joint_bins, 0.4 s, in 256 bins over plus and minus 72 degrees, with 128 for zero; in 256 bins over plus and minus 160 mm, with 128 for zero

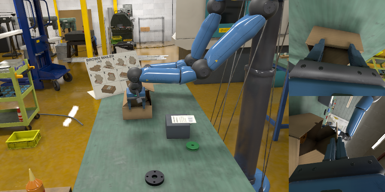R joints 27 15 67 87 -109 -41, 503 -192 159, 14 99 0, -54 8 83, 7. L joints -10 37 57 22 -93 -86, 623 31 88, -5 -38 -92, 99 -14 0, 66. Torso joints 762. Base. Camera 761 1156 616, -15 -91 -38, -98 18 -4

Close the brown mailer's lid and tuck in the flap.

128 126 138 131 128 176 71 128 128 128 128 128 128 180 128 128 128 128
